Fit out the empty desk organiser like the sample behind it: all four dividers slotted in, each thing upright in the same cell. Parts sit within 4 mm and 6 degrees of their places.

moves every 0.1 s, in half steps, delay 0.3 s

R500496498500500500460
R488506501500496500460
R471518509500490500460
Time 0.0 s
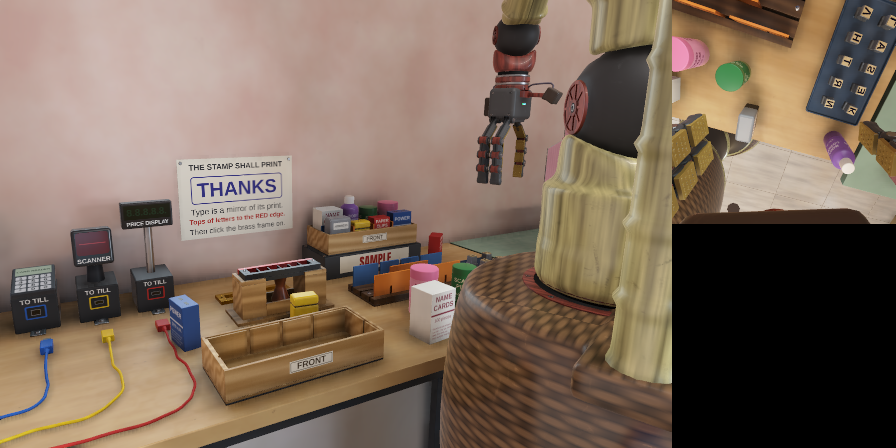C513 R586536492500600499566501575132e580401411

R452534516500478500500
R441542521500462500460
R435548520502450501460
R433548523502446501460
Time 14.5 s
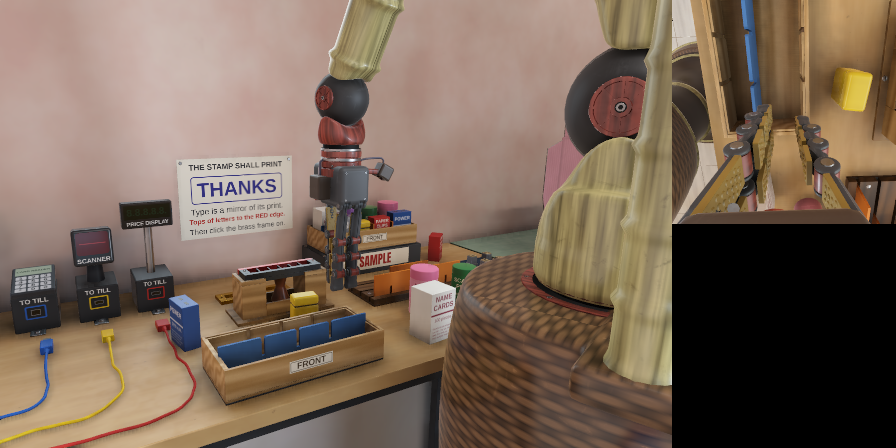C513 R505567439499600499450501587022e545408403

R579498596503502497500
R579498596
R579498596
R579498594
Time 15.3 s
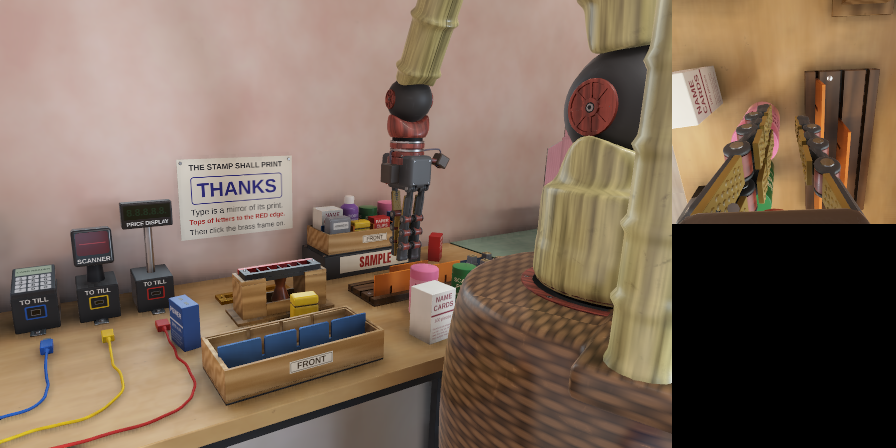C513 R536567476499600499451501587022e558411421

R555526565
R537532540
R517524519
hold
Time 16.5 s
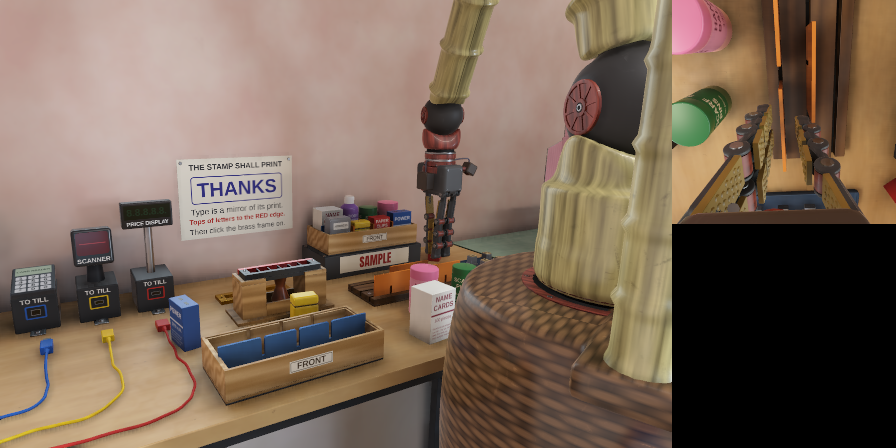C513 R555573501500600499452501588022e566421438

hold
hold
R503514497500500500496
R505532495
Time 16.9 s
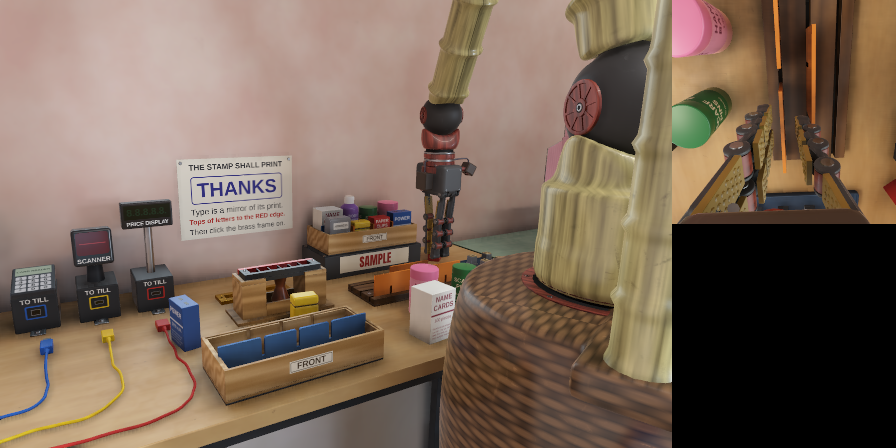C513 R555573501500600499452501588022e566420438

R505540495
R501532498502500501500
R500528498
R501526494
R499516496
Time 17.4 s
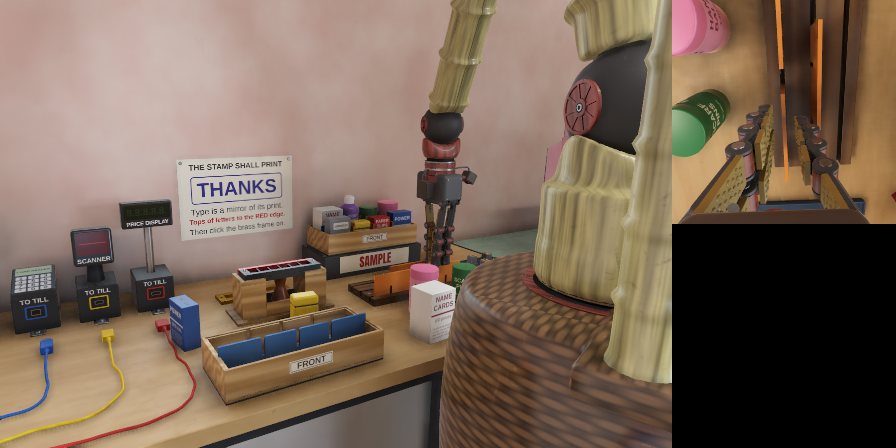C513 R555580500500600499452501588018e565424442

hold
R500496498
hold
hold
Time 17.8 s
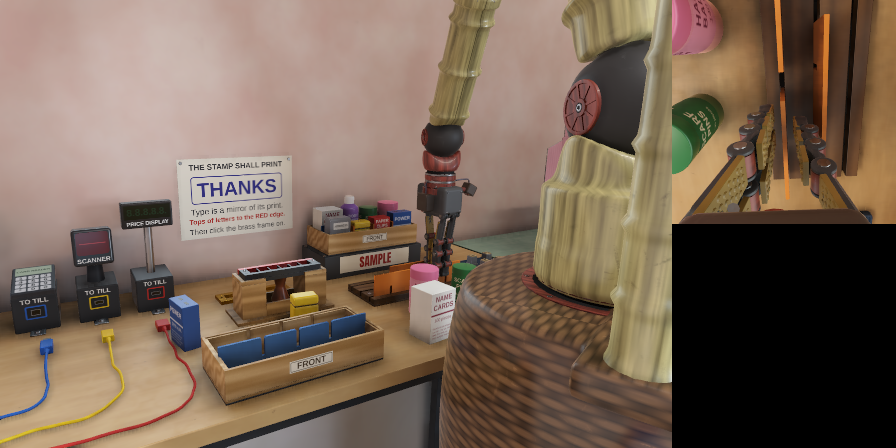C513 R555585500500600500452500588018e565427444

hold
R501496498500500500482
hold
hold
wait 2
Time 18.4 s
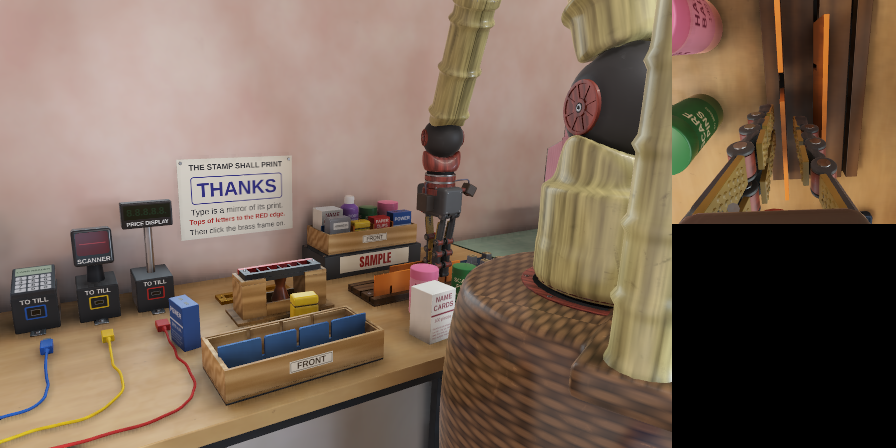C513 R555585500500600500452500588018e565427444

hold
hold
hold
hold
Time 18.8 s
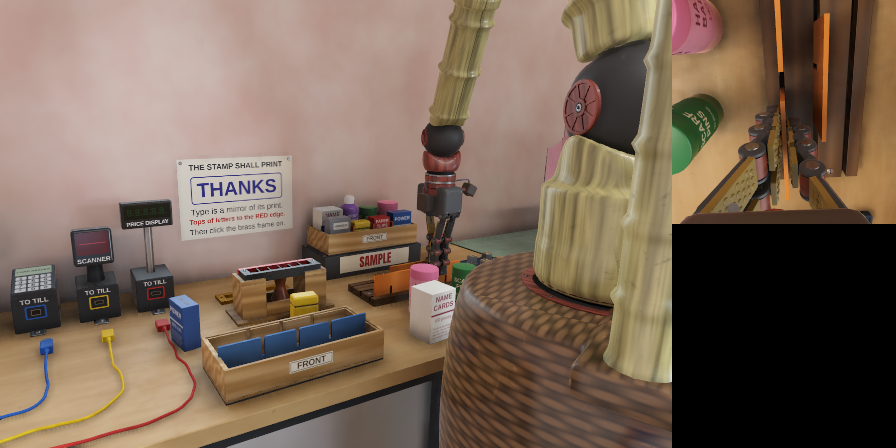C513 R556585500500600500452500588004e565427444

hold
R500492498
R500474498
R499452496
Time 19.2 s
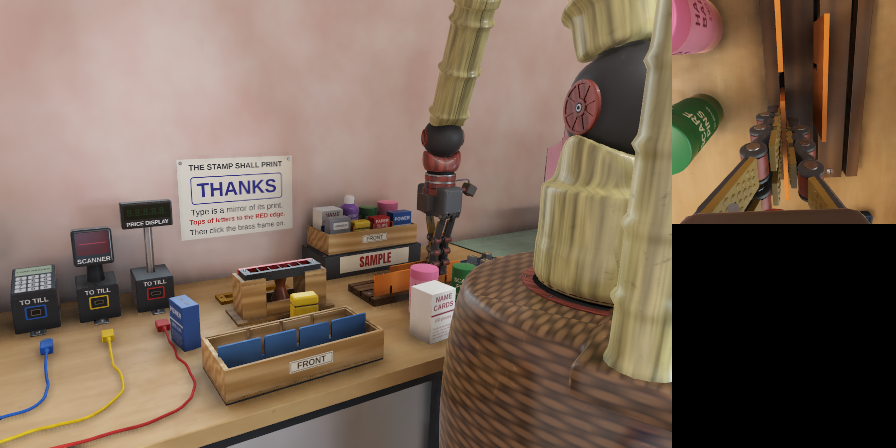C513 R556585500500600500452500588003e565427444

R494422491500506500500
R485404481500514500500
R469402466500526500500
R452416448500536502500
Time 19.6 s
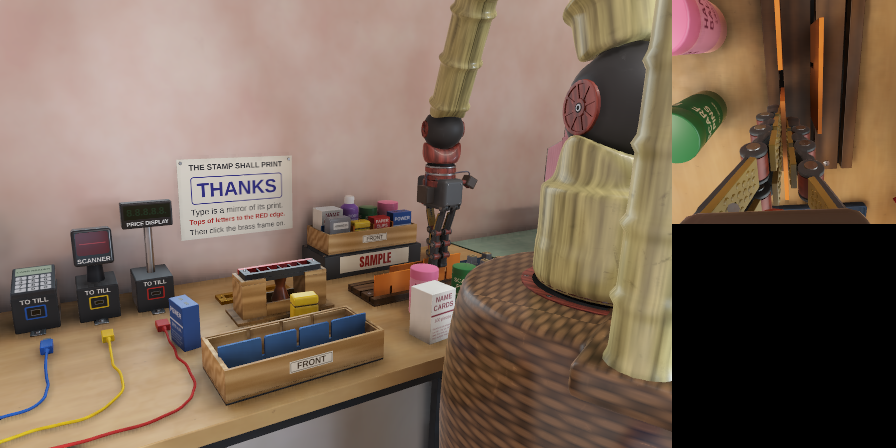C513 R555579500500600500452500588003e565424441

R433446430500542502500
R423470420500544502500
R417490415499544502500
R417496415499544504500
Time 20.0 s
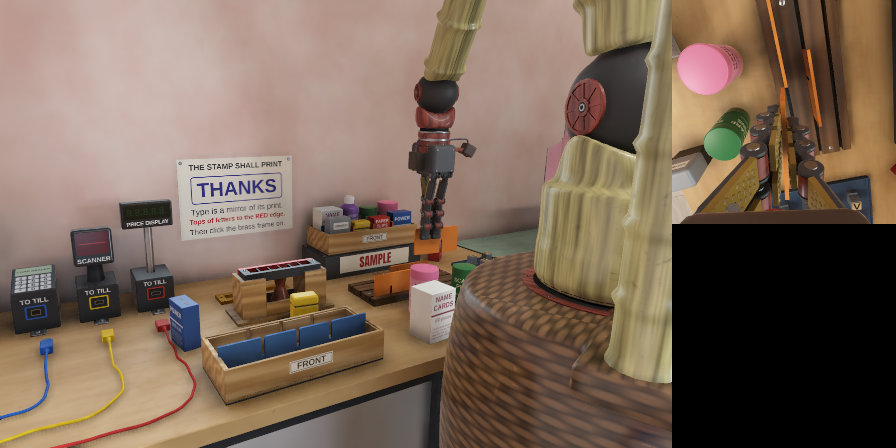C513 R548561493500600502470498595003e565413427

R419500415499544504500
R419498413501544504500
R419498413501544504500
R417498413499544504500
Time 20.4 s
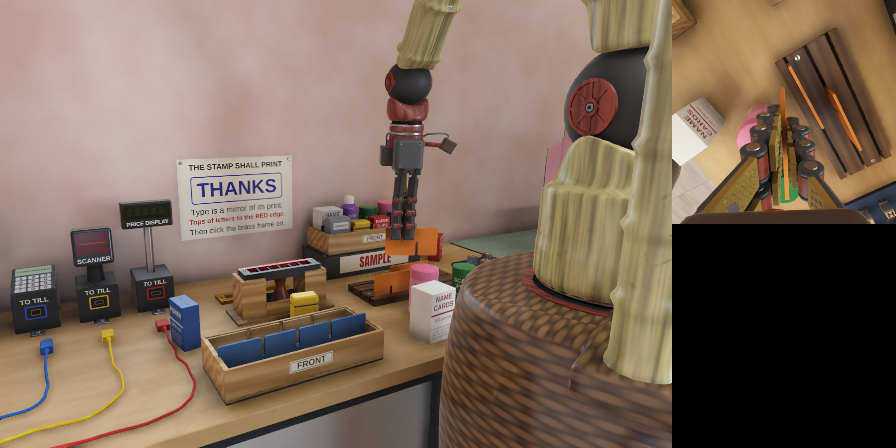C513 R532559476500600503500497600003e559408416

R417500415499544506500
R417498415499544506500
R419500415499544506500
R419500415499544504500
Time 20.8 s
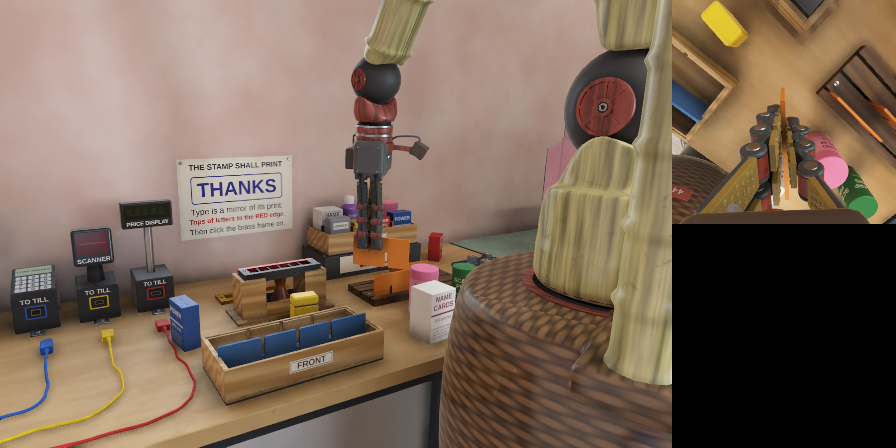C513 R515559460500600504531496595003e554406407

R419502415497546505500
R417504415498544507500
R419508415498544507500
R420510417499544506500
